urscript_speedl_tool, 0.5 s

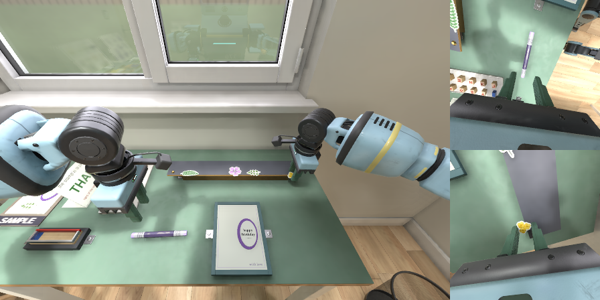R 237 434 392, 1 99 10, 5 -10 99, 26. L -200 356 215, 0 100 1, 1 1 -100, 36. Base. Camera 499, 0 64 77, 100 0 0

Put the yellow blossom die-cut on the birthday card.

speedl(in_tool([0.014, -0.017, -0.036, 0.11, 0.01, 0.00]), a=5) # right
rq_move(200) # right
speedl(in_tool([0.000, 0.000, 0.000, 0.00, 0.00, 0.00]), a=5) # left
rq_move(171) # left
set_base([0.000, 0.000, 0.000])
